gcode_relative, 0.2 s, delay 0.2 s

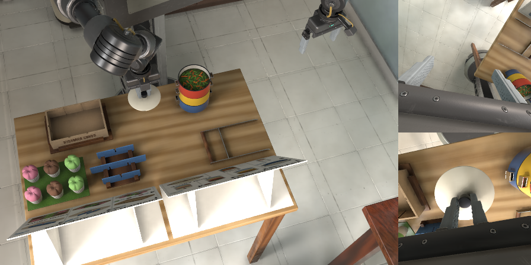R 296 -144 128, 0 0 -100, 14 99 0, 22. L 497 392 331, 0 0 -100, 0 -100 0, 110. Base. Camera 1167 -431 1475, -42 25 -87, 46 89 3

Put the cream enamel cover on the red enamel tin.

T1 G91 G1 X3.1 Y17.0 Z22.0 A-0.1 B-0.1 C4.5 S0.0
